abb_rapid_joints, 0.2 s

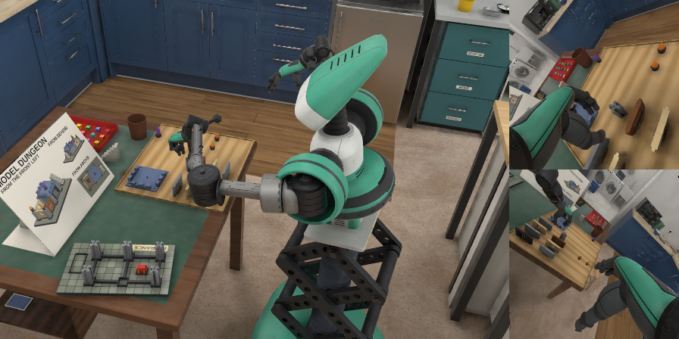R joints 15 55 43 139 82 -113 18, 336 -341 316, 1 0 -100, 98 20 1, 96, tips 15 -12 123, 21 106 124, 4 106 125, -13 107 122, -28 104 102. L joints 88 14 -85 75 55 -61 43, 613 -66 117, -1 1 -100, -91 40 1, 38, tips 15 -21 125, 24 -73 125, 7 -73 126, -10 -40 66, -21 -39 59. Torso joints 219. Base. Camera -204 1206 1255, 30 -72 -62, -91 -42 4
T_ROB_R: MoveAbsJ [15.0,55.2,43.5,139.4,81.7,-113.3,18.1], vmax, fine, tool0;
T_ROB_R: g_MoveTo 96.0;
T_ROB_R: Set_thumb [15.0,-12.1,123.0];
T_ROB_R: Set_index [21.1,105.7,124.2];
T_ROB_R: Set_middle [4.0,106.3,125.3];
T_ROB_R: Set_ring [-12.5,106.7,121.6];
T_ROB_R: Set_little [-28.1,104.4,102.2];
T_ROB_L: MoveAbsJ [88.1,13.5,-85.4,74.8,55.0,-61.3,43.5], vmax, fine, tool0;
T_ROB_L: g_MoveTo 37.5;
T_ROB_L: Set_thumb [14.6,-20.5,124.6];
T_ROB_L: Set_index [24.1,-73.0,125.4];
T_ROB_L: Set_middle [6.7,-73.2,125.6];
T_ROB_L: Set_ring [-10.2,-40.0,65.9];
T_ROB_L: Set_little [-21.2,-39.4,59.3];
Set_torso [219.1];
Set_base [0.0,0.0,0.0];

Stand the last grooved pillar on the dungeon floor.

T_ROB_R: MoveAbsJ [15.0,55.2,43.4,139.4,81.7,-113.3,18.2], vmax, fine, tool0;
T_ROB_R: Set_thumb [14.9,-12.0,123.1];
T_ROB_R: Set_index [21.1,105.6,124.3];
T_ROB_L: MoveAbsJ [88.0,5.2,-85.5,66.1,52.3,-61.8,46.5], vmax, fine, tool0;
T_ROB_L: Set_thumb [14.8,-20.5,124.5];
T_ROB_L: Set_index [24.0,-73.0,125.3];
T_ROB_L: Set_middle [6.7,-73.3,125.6];
T_ROB_L: Set_ring [-10.3,-39.9,65.9];
T_ROB_L: Set_little [-21.5,-39.3,58.6];
Set_base [-0.2,0.1,0.0];
